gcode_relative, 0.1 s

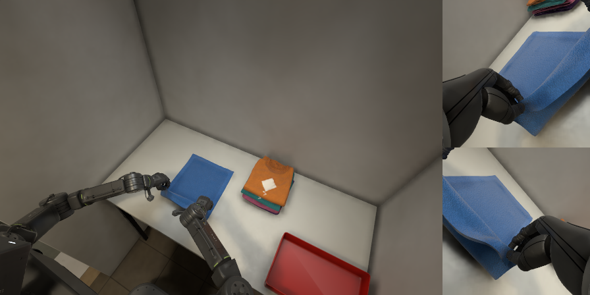R 555 -70 87, 5 1 -100, 98 20 6, 1, tips 15 36 102, 19 50 106, 3 49 105, -11 43 103, -23 45 92. L 557 140 87, 5 -1 -100, -98 20 -6, 1, tips 14 -36 102, 17 -50 105, 3 -48 105, -10 -44 102, -24 -46 92. Base. Camera 220 -365 1069, 54 31 -78, 49 -87 -1

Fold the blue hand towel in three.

T1 G91 G1 X11.2 Y0.1 Z-3.5 A0.0 B0.4 C0.0 S0.0
T2 G91 G1 X10.5 Y0.0 Z-3.4 A0.0 B0.6 C0.0 S0.0
